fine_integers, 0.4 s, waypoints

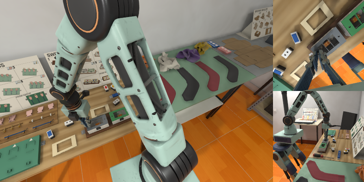R 368 239 72, 0 0 -100, -42 -91 0, 7. Base. Camera -8 106 688, 60 -25 -76, -38 -93 0
36843,23860,7249,30658,-6827,-32,733,0,0,0

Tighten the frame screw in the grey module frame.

36857,23853,7246,25077,-18951,-45,0,-5,-1,0
